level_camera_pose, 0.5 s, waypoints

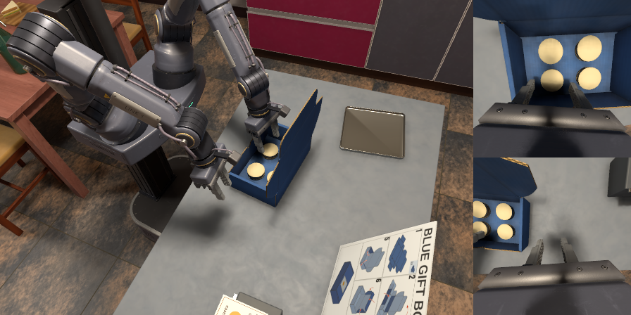R -107 748 469, 21 97 -10, -36 -2 -93, 35. L 21 842 699, 16 98 -13, -64 0 -77, 70. Base. Camera 1759, -8 79 60, 100 10 0
R473687367521597490464498407035 L505710425516598487436500423070 B500500500

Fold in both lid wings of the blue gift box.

R480679375520598497499497400035 L508694428515598486433500426034
